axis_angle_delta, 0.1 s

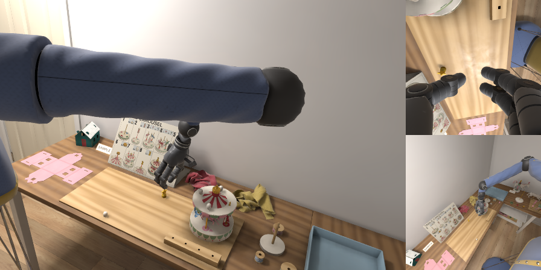R 662 -153 964, -13 23 -96, -99 -7 12, 24, tips 0 -24 177, 15 22 178, -15 22 178. Base. Camera 16 -803 1645, 71 54 -45, 64 -76 10

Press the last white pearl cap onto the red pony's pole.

position: -4.4 4.5 -1.3; rotation: -0.29 -0.38 0.88 9.7; gripper: 2.4; thumb: 0.0 0.0 0.0; index: 0.0 0.0 0.0; middle: 0.0 -0.1 0.0
base: 0.0 0.0 0.0
